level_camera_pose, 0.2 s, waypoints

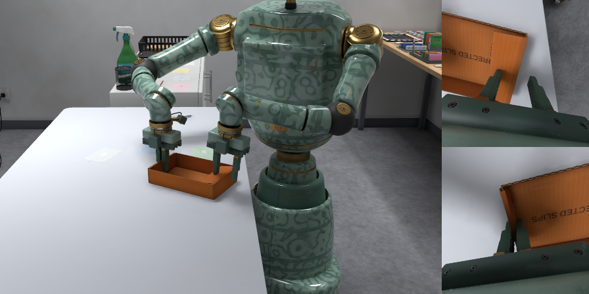R -175 620 1393, 0 100 1, 87 0 -48, 6. L 13 589 1283, -9 100 5, 87 10 -49, 48. Base. Camera 1405, 0 37 93, 100 0 0
R456655598500600501587500452006 L503647571491600505587510451048 B500500500

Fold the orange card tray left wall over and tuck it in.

R456655598501600501587500452000 L502650571500600500587500451048
